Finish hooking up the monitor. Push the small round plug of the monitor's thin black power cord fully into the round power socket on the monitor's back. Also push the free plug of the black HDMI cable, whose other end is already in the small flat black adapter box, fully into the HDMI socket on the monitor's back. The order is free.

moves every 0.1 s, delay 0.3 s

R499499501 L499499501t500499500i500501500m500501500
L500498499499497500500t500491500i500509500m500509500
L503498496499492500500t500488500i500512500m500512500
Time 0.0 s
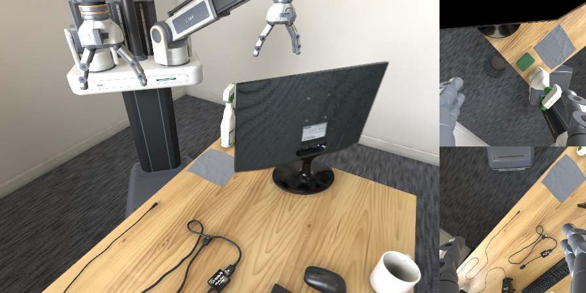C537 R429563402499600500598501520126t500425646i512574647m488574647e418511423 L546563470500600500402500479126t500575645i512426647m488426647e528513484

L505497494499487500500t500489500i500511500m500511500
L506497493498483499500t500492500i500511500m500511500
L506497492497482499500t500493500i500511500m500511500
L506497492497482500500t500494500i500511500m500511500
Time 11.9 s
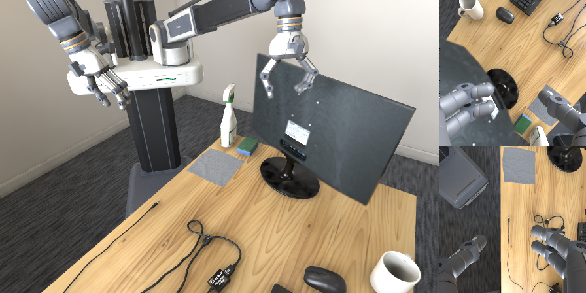C537 R427577398529595508583479448057t500457646i512531647m488531647e402524417 L541572399507597477400507498052t500541641i512471631m488472631e524519434

R498510499504517494500t500513500i500494500m500494500 L476531470494510499500t500494498
R497510499504517494500t500513499i500494499m500494499 L475531470494510499500t500495500
R497510499504517494500t500513500 L474532472494509500500t500498499i500505498m500505498
R498510499505517493500t500504499i500495499m500495499 L472532475494509500500t500498500i500501500m500501500
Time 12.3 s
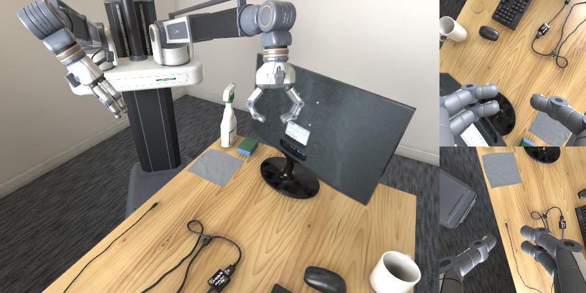C537 R427582397540592505564476427029t500470646i512517647m488517647e396530417 L531585384504595469401508513035t500528629i512476631m488476631e517531426

R498509498505518493500t500514494i500486495m500486495 L470533477494510499500i500499500
R498510498504518494500t500503499i500499500m500499500 L469534477495510499500i500498501m500498501
R498510499504517494500t500515494i500492496m500492496 L469534478495510500500
R498510499504517494500t500497503i500507502m500507502 L470534479494509500500
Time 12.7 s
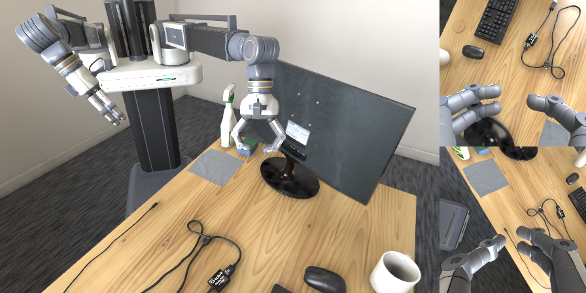C537 R427586396549587500541477412012t500482645i512512646m488512646e391537420 L519600372499592461404510526029t500525629i512479630m488479630e510545419

R498510499504517494500t500501500i500499500m500499500 L468534482494509500500
R498510499504517494500t500494504i500507503m500507503 L467534485495509499500
R498510499504517493500i500504502m500504502 L466535487495510499500
R499510499504517493500t500497502 L466535488494510500500
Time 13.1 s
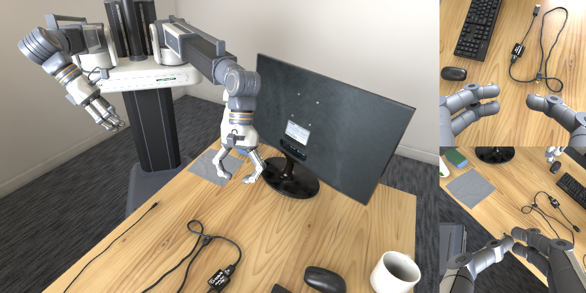C537 R426591395556583492515480403000t500491643i512508644m488508644e387543424 L506616362494589454409514538030t500524629i512477631m488477630e501560414

R499509499504518494500 L468532489495509500500
R499510500504518494500 L473528491496507500500
R499510500504517494500 L481519494497505500500
R499510499504517494500 L491508498
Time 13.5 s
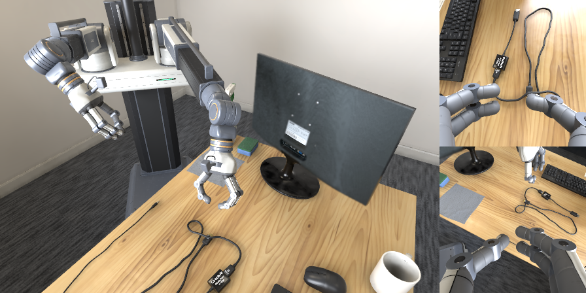C537 R426596393560578482488486402008t500487645i512512647m488512647e384550429 L491631356488585449415518550030t500524629i512477631m488477631e492575411

R499509499504516494500
R499508500504515494500
R499506500503511496500
R499502500501506498500
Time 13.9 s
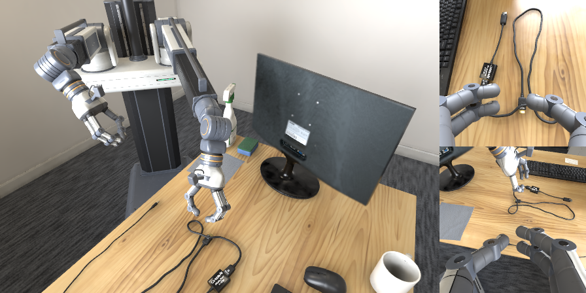C537 R425601392561574471462495408008t500487646i512512647m488512647e383556434 L485638353485584447418519554030t500524629i512477631m488477631e487584409

hold
hold
hold
hold
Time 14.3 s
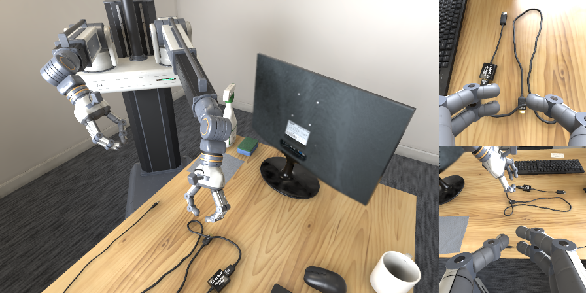C537 R425603392560572465449500414008t500487646i512512647m488512647e383559438 L485638353485584447418519554030t500524629i512477631m488477631e487584409

R499498502
R499497502
L501498501
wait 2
R500499502 L499499501
R500501502 L499501501
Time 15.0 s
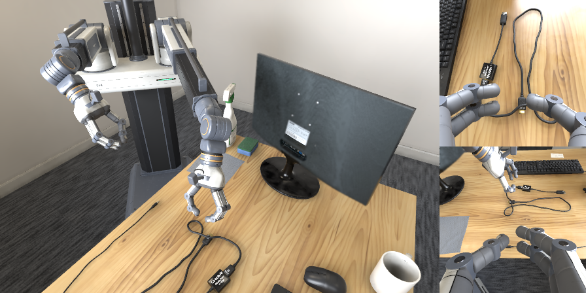C537 R425603392560572465450500414008t500487646i512512647m488512647e382559438 L485638353485584447418519554030t500524629i512477631m488477631e487584409

R500507501e500508499 L499507501e500509500
R500515501e500516499 L500515501e500517500
R500522501e500522499 L500522501e500523500
R500521501e500521499 L500521500e500523500
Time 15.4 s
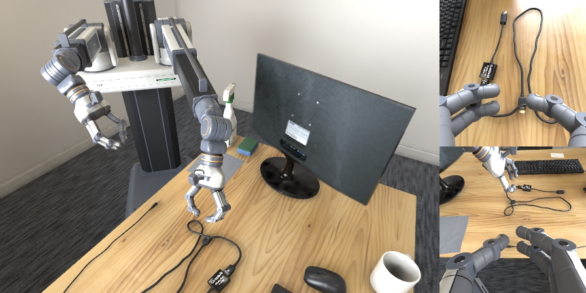C537 R425604392560572465450500414008t500487646i512512647m488512647e383559438 L485639353485584447418519554030t500524629i512477631m488477631e487584409

R499517501e500518499 L500516500e500519500
R499516501e500517499 L500515501e500518501
R499514501e500516499 L500514501e500516501
R500513501e500515499 L499513501e499516501
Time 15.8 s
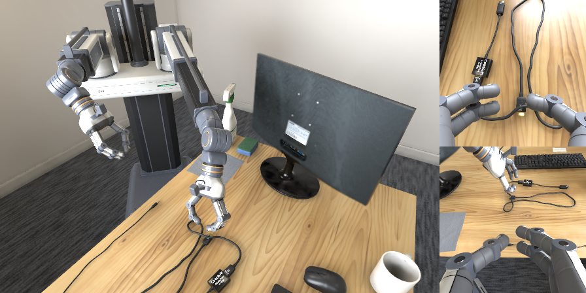C537 R425612392560572465450500414008t500487646i512512647m488512647e383568438 L485648353485584447418519554030t500524629i512477631m488477631e487593409

R500515501e500517499 L499515501e500518501
R500514501e500516499 L500513501e500517501
R500507501e500509499 L500506501e501510501
hold
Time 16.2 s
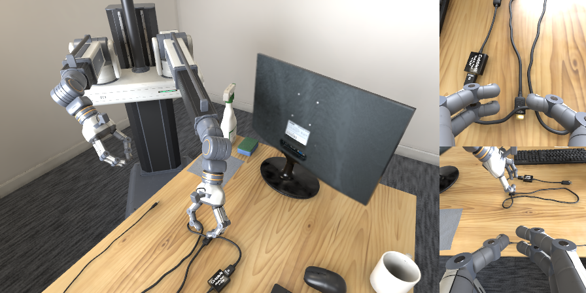C537 R425620392560572465450500414008t500487646i512512647m488512647e382575438 L485655353485584447418519554030t500524629i512477631m488477631e487600409

hold
R499499501
hold
Lt500499500i500501500m500501500
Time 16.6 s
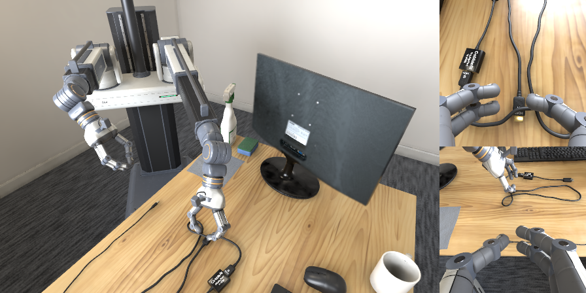C537 R425623392560572465450500414008t500487646i512512647m488512647e383579438 L485658353485584447418519554030t500524629i512477631m488477631e487604409

R500499501 L499504501499501499500
L499510501
L499515501t500499500
L499518500499501499500
L499517501
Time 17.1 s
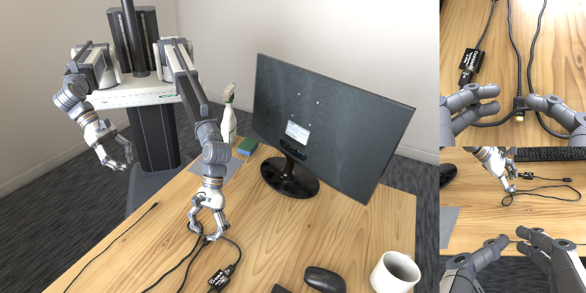C537 R425623392560572465450500414008t500487646i512512647m488512647e382579438 L485659353485583447419520555029t500524629i512478631m488478630e487605409

L499514501500501500500
L499509501
hold
Lt500502502
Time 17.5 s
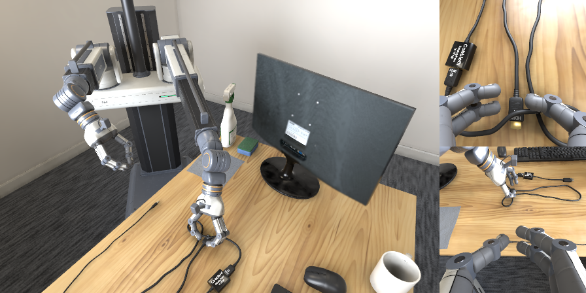C537 R425623392560572465450500414008t500487646i512512647m488512647e383579438 L485667353485583446419521555027t500523629i512478630m488478630e487612409

Lt500503503
Lt500504503
Lt500504503
hold
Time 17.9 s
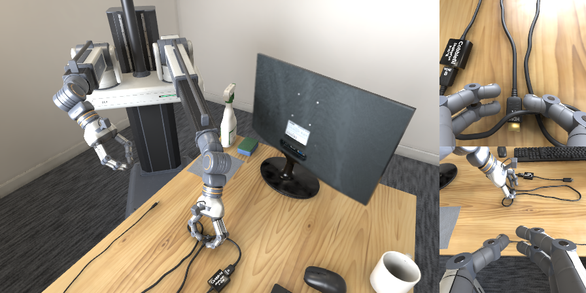C537 R425623392560572465450500414008t500487646i512512647m488512647e383579438 L484668353484583447420520556025t500521628i512478630m488478630e487613409

L500504501t500502502
L499503501t500499500i500502499m500502499
L499501501t500497501i500504500m500504500
L499501501t500497501i500505500m500505500
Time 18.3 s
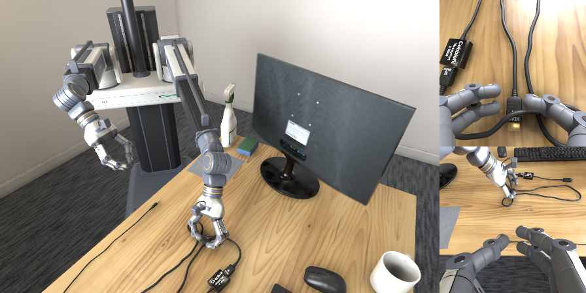C537 R425623392560572465450500414008t500487646i512512647m488512647e383579438 L484668353484584447419520556026t500521628i512478630m488478630e487612409

Lt500497502
Li500505500m500505500
Lt500497501i500505500m500505500
Li500505500m500499500
